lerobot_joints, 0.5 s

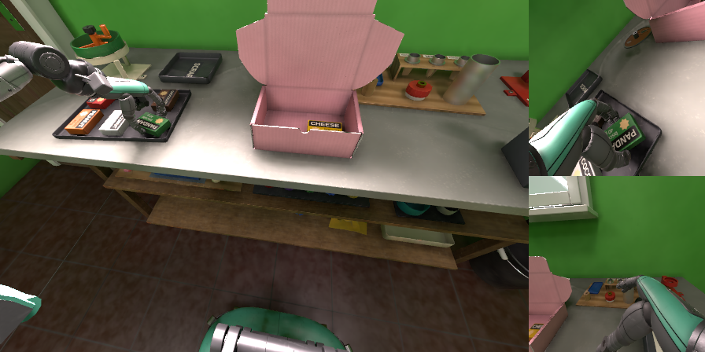R joints 70 113 -52 119 130 -26 18, 502 -364 216, 37 62 -69, 93 -25 27, 96, tips 15 -12 123, 23 106 124, 6 106 125, -10 40 66, -21 39 60. L joints 52 79 -37 99 84 -57 -4, 556 394 21, 0 0 -100, -95 33 0, 49, tips 15 -13 125, 24 -77 126, 6 -76 126, -10 -40 66, -21 -39 59. Torso joints 169. Base. Head 10 41. Camera 176 15 362, 58 13 -80, 17 -98 -4
{"right_j1.pos": 69.8, "right_j2.pos": 113.1, "right_j3.pos": -52.1, "right_j4.pos": 119.0, "right_j5.pos": 129.8, "right_j6.pos": -25.8, "right_j7.pos": 18.3, "right_grip.pos": 100, "right_thumb_x.pos": 15.1, "right_thumb_y.pos": -12.3, "right_thumb_z.pos": 123.0, "right_index_x.pos": 23.2, "right_index_y.pos": 105.6, "right_index_z.pos": 124.3, "right_middle_x.pos": 6.1, "right_middle_y.pos": 106.3, "right_middle_z.pos": 125.3, "right_ring_x.pos": -10.1, "right_ring_y.pos": 40.1, "right_ring_z.pos": 66.4, "right_little_x.pos": -21.4, "right_little_y.pos": 39.3, "right_little_z.pos": 59.9, "left_j1.pos": 52.1, "left_j2.pos": 78.6, "left_j3.pos": -37.0, "left_j4.pos": 99.3, "left_j5.pos": 83.9, "left_j6.pos": -57.3, "left_j7.pos": -3.6, "left_grip.pos": 51, "left_thumb_x.pos": 14.9, "left_thumb_y.pos": -12.8, "left_thumb_z.pos": 124.7, "left_index_x.pos": 23.7, "left_index_y.pos": -77.4, "left_index_z.pos": 125.6, "left_middle_x.pos": 6.3, "left_middle_y.pos": -76.5, "left_middle_z.pos": 125.7, "left_ring_x.pos": -10.1, "left_ring_y.pos": -39.9, "left_ring_z.pos": 65.7, "left_little_x.pos": -21.3, "left_little_y.pos": -38.9, "left_little_z.pos": 59.1, "t1.pos": 169.2, "forward.pos": 0.0, "left.pos": 0.0, "turn_left.pos": 0.0, "pan.pos": 10.0, "tilt.pos": 40.9}

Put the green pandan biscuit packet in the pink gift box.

{"right_j1.pos": 69.9, "right_j2.pos": 113.2, "right_j3.pos": -52.2, "right_j4.pos": 119.0, "right_j5.pos": 129.9, "right_j6.pos": -25.8, "right_j7.pos": 18.2, "right_grip.pos": 100, "right_thumb_x.pos": 14.9, "right_thumb_y.pos": -12.0, "right_thumb_z.pos": 123.1, "right_index_x.pos": 22.6, "right_index_y.pos": 105.6, "right_index_z.pos": 124.3, "right_middle_x.pos": 5.4, "right_middle_y.pos": 106.3, "right_middle_z.pos": 125.3, "right_ring_x.pos": -10.2, "right_ring_y.pos": 40.2, "right_ring_z.pos": 66.3, "right_little_x.pos": -21.2, "right_little_y.pos": 39.3, "right_little_z.pos": 59.9, "left_j1.pos": 53.2, "left_j2.pos": 80.9, "left_j3.pos": -34.9, "left_j4.pos": 102.3, "left_j5.pos": 84.7, "left_j6.pos": -57.5, "left_j7.pos": -1.6, "left_grip.pos": 33, "left_thumb_x.pos": 15.9, "left_thumb_y.pos": -25.8, "left_thumb_z.pos": 122.6, "left_index_x.pos": 22.7, "left_index_y.pos": -71.8, "left_index_z.pos": 124.9, "left_middle_x.pos": 6.4, "left_middle_y.pos": -69.3, "left_middle_z.pos": 124.2, "left_ring_x.pos": -10.1, "left_ring_y.pos": -39.8, "left_ring_z.pos": 60.6, "left_little_x.pos": -20.3, "left_little_y.pos": -39.2, "left_little_z.pos": 54.4, "t1.pos": 169.3, "forward.pos": 0.0, "left.pos": 0.1, "turn_left.pos": 0.0, "pan.pos": 10.0, "tilt.pos": 40.9}
